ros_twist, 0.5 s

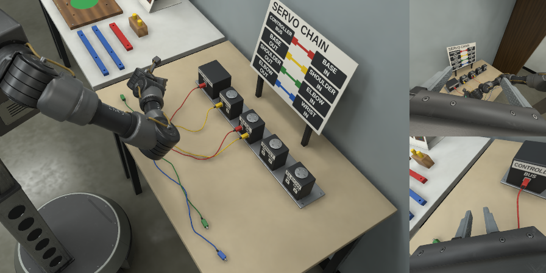R 571 -102 101, 65 31 -69, 44 -90 0, 26. L 401 38 653, 41 -87 -29, -91 -41 -5, 110. Camera -145 -1010 1199, 46 42 -78, 68 -73 0

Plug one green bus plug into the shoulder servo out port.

right_twist: {linear: {x: -0.118, y: 0.110, z: -0.027}, angular: {x: -0.01, y: -0.01, z: 0.72}}
right_gripper: {position: 0.026}
left_twist: {linear: {x: 0.000, y: 0.000, z: 0.000}, angular: {x: 0.00, y: 0.00, z: 0.00}}
left_gripper: {position: 0.110}
